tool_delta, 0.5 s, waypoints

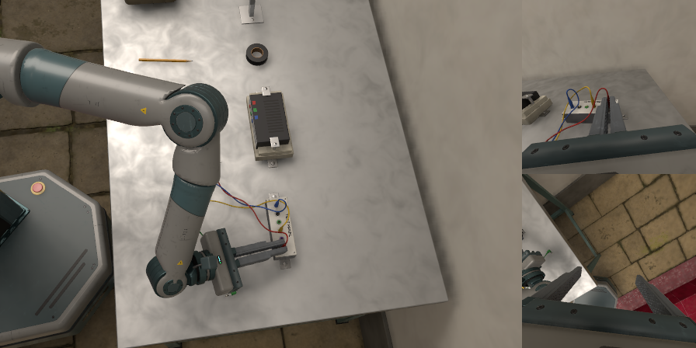R -102 967 -63, 0 100 0, -53 0 -85, 128. L 136 1125 259, 92 27 30, 31 0 -95, 6. Camera 1179, 8 93 36, 100 -8 0

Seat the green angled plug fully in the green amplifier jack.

R499500499500500500500 L502500492500498500516
